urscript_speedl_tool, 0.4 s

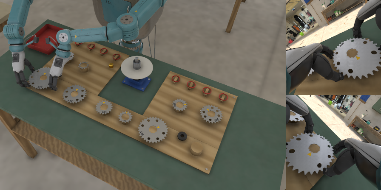R -529 934 828, 18 98 -2, -13 1 -99, 70, tips 15 5 124, 24 89 125, 6 89 125. L -395 935 811, -19 98 3, 13 -1 99, 70, tips 15 -4 124, 24 -90 125, 6 -89 125. Base. Camera 960, 1 79 62, 100 -2 0

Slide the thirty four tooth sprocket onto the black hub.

speedl(in_tool([0.010, -0.002, -0.030, 0.00, 0.00, 0.00]), a=5) # right
rq_move(70) # right
set_thumb([0.000, 0.000, 0.000]) # right
set_index([0.000, 0.000, 0.000]) # right
set_middle([0.000, 0.000, 0.000]) # right
speedl(in_tool([0.012, -0.001, -0.030, 0.00, 0.00, 0.00]), a=5) # left
rq_move(69) # left
set_thumb([0.000, 0.000, 0.000]) # left
set_index([0.000, 0.000, 0.000]) # left
set_middle([0.000, 0.000, 0.000]) # left
set_base([0.000, 0.000, 0.000])
